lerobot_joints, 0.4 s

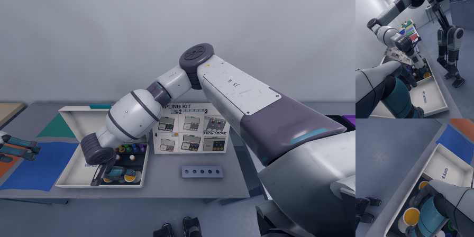R joints 99 1 -115 111 74 -65 38, 347 186 51, -12 -52 -85, 21 82 -53, 58, tips 21 19 153, 30 97 155, 6 98 154. L joints 115 94 -107 108 125 -81 -83, 434 501 255, 0 0 -100, 6 100 0, 58, tips 21 -19 154, 30 -97 155, 6 -97 155. Torso joints 548. Base. Head -14 50. Camera 130 -18 673, 62 -16 -77, -24 -97 0
{"right_j1.pos": 98.7, "right_j2.pos": 1.0, "right_j3.pos": -114.6, "right_j4.pos": 111.2, "right_j5.pos": 74.2, "right_j6.pos": -64.7, "right_j7.pos": 38.4, "right_grip.pos": 49, "right_thumb_x.pos": 21.3, "right_thumb_y.pos": 18.6, "right_thumb_z.pos": 153.2, "right_index_x.pos": 29.6, "right_index_y.pos": 96.7, "right_index_z.pos": 154.7, "right_middle_x.pos": 6.2, "right_middle_y.pos": 97.5, "right_middle_z.pos": 154.2, "left_j1.pos": 114.9, "left_j2.pos": 93.7, "left_j3.pos": -106.8, "left_j4.pos": 108.2, "left_j5.pos": 124.7, "left_j6.pos": -81.0, "left_j7.pos": -83.0, "left_grip.pos": 49, "left_thumb_x.pos": 21.4, "left_thumb_y.pos": -18.6, "left_thumb_z.pos": 153.6, "left_index_x.pos": 30.2, "left_index_y.pos": -97.4, "left_index_z.pos": 154.9, "left_middle_x.pos": 5.9, "left_middle_y.pos": -97.3, "left_middle_z.pos": 154.6, "t1.pos": 548.2, "forward.pos": 0.0, "left.pos": 0.0, "turn_left.pos": 0.0, "pan.pos": -14.0, "tilt.pos": 50.0}

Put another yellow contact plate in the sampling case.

{"right_j1.pos": 98.7, "right_j2.pos": 1.4, "right_j3.pos": -114.7, "right_j4.pos": 111.8, "right_j5.pos": 73.8, "right_j6.pos": -64.6, "right_j7.pos": 38.6, "right_grip.pos": 49, "right_thumb_x.pos": 21.5, "right_thumb_y.pos": 18.5, "right_thumb_z.pos": 153.2, "right_index_x.pos": 29.5, "right_index_y.pos": 96.6, "right_index_z.pos": 154.7, "right_middle_x.pos": 6.2, "right_middle_y.pos": 97.6, "right_middle_z.pos": 154.2, "left_j1.pos": 114.9, "left_j2.pos": 93.7, "left_j3.pos": -106.8, "left_j4.pos": 108.2, "left_j5.pos": 124.7, "left_j6.pos": -81.0, "left_j7.pos": -83.0, "left_grip.pos": 49, "left_thumb_x.pos": 21.3, "left_thumb_y.pos": -18.7, "left_thumb_z.pos": 153.6, "left_index_x.pos": 30.2, "left_index_y.pos": -97.4, "left_index_z.pos": 154.9, "left_middle_x.pos": 6.0, "left_middle_y.pos": -97.2, "left_middle_z.pos": 154.6, "t1.pos": 548.2, "forward.pos": 0.0, "left.pos": 0.2, "turn_left.pos": 0.0, "pan.pos": -14.0, "tilt.pos": 50.0}
